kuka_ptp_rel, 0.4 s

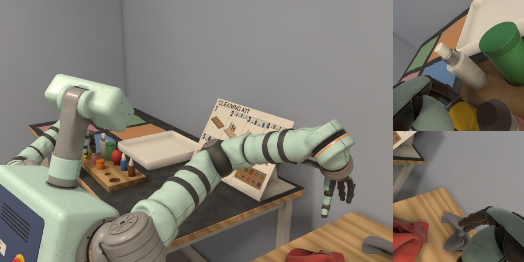R joints 124 13 84 102 -17 -138 -28, 527 -439 1032, 0 0 -100, 100 0 0, 81, tips 13 -10 103, 18 89 104, 3 90 105. L joints 32 71 20 76 77 -95 49, 551 645 846, 0 0 -100, -82 -57 0, 36, tips 13 -9 104, 18 -58 105, 4 -59 105. Torso joints 108. Base. Camera -238 -751 1461, 68 66 -32, 70 -72 0

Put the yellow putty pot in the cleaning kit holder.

R: PTP_REL {A1 0.02, A2 0.07, A3 0.03, A4 0.07, A5 0.03, A6 -0.07, A7 -0.08}
L: PTP_REL {A1 -0.17, A2 0.03, A3 0.13, A4 0.22, A5 0.06, A6 -0.08, A7 0.13}
L: GRIP(41.5)
L: SET_thumb({thumb_x -1.0, thumb_y 20.8, thumb_z 2.7})
L: SET_index({index_x 0.8, index_y -13.9, index_z 3.0})
L: SET_middle({middle_x -0.5, middle_y -9.8, middle_z 2.2})
